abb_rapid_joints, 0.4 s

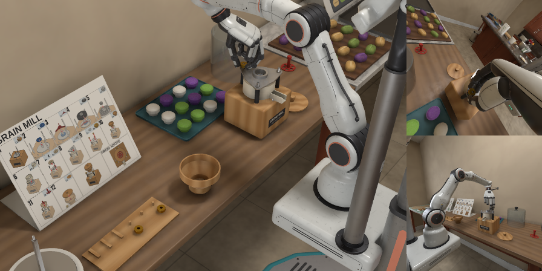R joints 8 30 73 -73 133 90, 577 -172 217, 0 0 -100, -83 -55 0, 16, tips 20 48 176, 34 86 178, 8 84 177, -14 58 84, -31 58 76. Torso joints 456. Base. Camera -418 1211 1275, 50 -59 -63, -76 -65 1
MoveAbsJ [7.6,30.0,72.9,-73.0,133.0,89.6], vmax, fine, tool0;
g_MoveTo 15.6;
Set_thumb [20.0,48.1,176.2];
Set_index [34.3,86.0,178.0];
Set_middle [8.4,84.1,176.9];
Set_ring [-13.9,58.2,84.2];
Set_little [-30.6,58.2,76.1];
Set_torso [455.8];
Set_base [0.0,0.0,0.0];

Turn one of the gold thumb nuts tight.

MoveAbsJ [5.9,24.2,81.4,-69.5,118.1,86.1], vmax, fine, tool0;
g_MoveTo 21.1;
Set_thumb [20.5,44.8,176.6];
Set_index [34.4,89.4,178.2];
Set_middle [8.4,86.4,176.2];
Set_ring [-13.9,58.2,86.4];
Set_little [-29.5,57.2,78.3];
Set_base [0.2,-0.1,0.0];
